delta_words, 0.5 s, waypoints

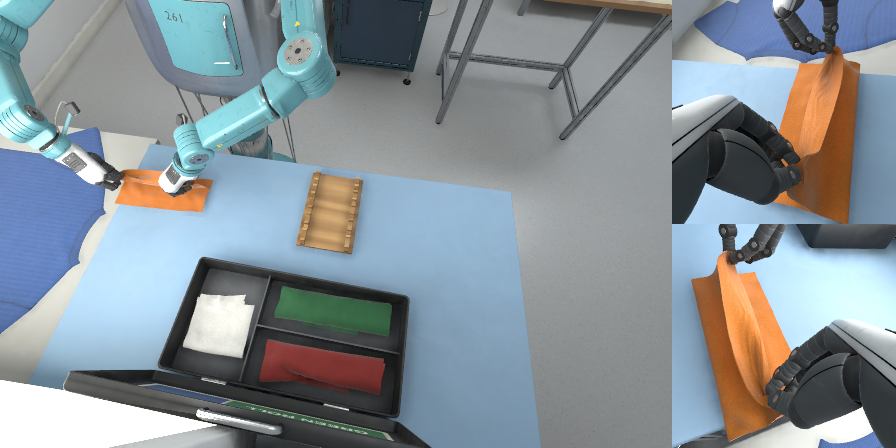R -561 770 543, 10 90 43, 57 30 -77, 0, tips 15 44 122, 22 51 124, 4 54 124. L -364 758 515, 1 89 45, 80 -28 53, 0, tips 15 -44 122, 22 -56 125, 4 -55 124. Base. Camera 1683, 3 89 46, 100 -3 0

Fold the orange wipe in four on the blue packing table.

R down 8 near 8 tipaway 3t502511495i499493496m501497499 L left 1 down 8 near 7 tipaway 3t502488495i499511496m500503499 B500500500
